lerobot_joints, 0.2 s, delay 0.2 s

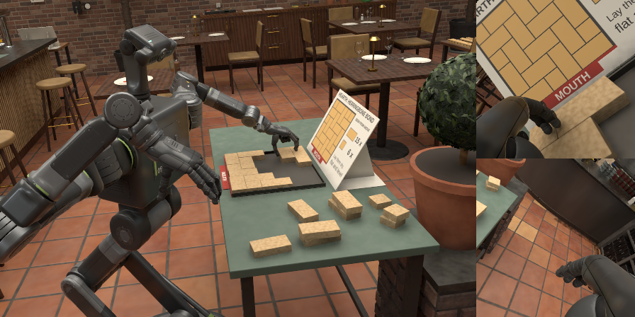R joints 108 81 -59 128 -78 91 -149, 330 -289 350, 0 0 -100, 94 35 0, 96, tips 15 -12 123, 21 106 124, 4 106 125, -13 107 122, -28 104 102. L joints 87 126 -115 103 56 -12 35, 216 679 37, 19 11 -97, -84 -50 -22, 65, tips 15 -6 124, 24 -86 125, 7 -86 125, -10 -40 65, -22 -39 59. Torso joints 268. Base. Camera 783 -969 783, -40 82 -41, 91 41 -7
{"right_j1.pos": 107.9, "right_j2.pos": 80.8, "right_j3.pos": -59.0, "right_j4.pos": 128.1, "right_j5.pos": -77.9, "right_j6.pos": 91.1, "right_j7.pos": -148.8, "right_grip.pos": 100, "right_thumb_x.pos": 14.9, "right_thumb_y.pos": -12.0, "right_thumb_z.pos": 123.1, "right_index_x.pos": 21.1, "right_index_y.pos": 105.7, "right_index_z.pos": 124.2, "right_middle_x.pos": 3.9, "right_middle_y.pos": 106.3, "right_middle_z.pos": 125.3, "right_ring_x.pos": -12.5, "right_ring_y.pos": 106.7, "right_ring_z.pos": 121.6, "right_little_x.pos": -28.2, "right_little_y.pos": 104.4, "right_little_z.pos": 102.2, "left_j1.pos": 87.2, "left_j2.pos": 125.8, "left_j3.pos": -115.0, "left_j4.pos": 103.2, "left_j5.pos": 56.4, "left_j6.pos": -11.9, "left_j7.pos": 35.0, "left_grip.pos": 68, "left_thumb_x.pos": 15.1, "left_thumb_y.pos": -6.2, "left_thumb_z.pos": 124.2, "left_index_x.pos": 23.8, "left_index_y.pos": -86.3, "left_index_z.pos": 125.3, "left_middle_x.pos": 6.6, "left_middle_y.pos": -86.3, "left_middle_z.pos": 125.2, "left_ring_x.pos": -10.2, "left_ring_y.pos": -39.9, "left_ring_z.pos": 65.4, "left_little_x.pos": -21.7, "left_little_y.pos": -39.0, "left_little_z.pos": 59.1, "t1.pos": 267.9, "forward.pos": 0.0, "left.pos": 0.0, "turn_left.pos": 0.0}

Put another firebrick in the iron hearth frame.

{"right_j1.pos": 107.8, "right_j2.pos": 80.8, "right_j3.pos": -59.0, "right_j4.pos": 128.1, "right_j5.pos": -77.9, "right_j6.pos": 91.1, "right_j7.pos": -148.8, "right_grip.pos": 100, "right_thumb_x.pos": 14.9, "right_thumb_y.pos": -12.0, "right_thumb_z.pos": 123.1, "right_index_x.pos": 21.1, "right_index_y.pos": 105.6, "right_index_z.pos": 124.3, "right_middle_x.pos": 3.9, "right_middle_y.pos": 106.3, "right_middle_z.pos": 125.3, "right_ring_x.pos": -12.6, "right_ring_y.pos": 106.7, "right_ring_z.pos": 121.6, "right_little_x.pos": -28.2, "right_little_y.pos": 104.3, "right_little_z.pos": 102.2, "left_j1.pos": 87.1, "left_j2.pos": 126.1, "left_j3.pos": -114.6, "left_j4.pos": 103.6, "left_j5.pos": 56.3, "left_j6.pos": -12.2, "left_j7.pos": 35.0, "left_grip.pos": 70, "left_thumb_x.pos": 15.2, "left_thumb_y.pos": -5.1, "left_thumb_z.pos": 125.1, "left_index_x.pos": 23.8, "left_index_y.pos": -91.3, "left_index_z.pos": 125.3, "left_middle_x.pos": 6.6, "left_middle_y.pos": -91.3, "left_middle_z.pos": 125.2, "left_ring_x.pos": -10.2, "left_ring_y.pos": -39.9, "left_ring_z.pos": 65.0, "left_little_x.pos": -20.7, "left_little_y.pos": -38.6, "left_little_z.pos": 58.6, "t1.pos": 267.9, "forward.pos": 0.0, "left.pos": 0.0, "turn_left.pos": 0.0}
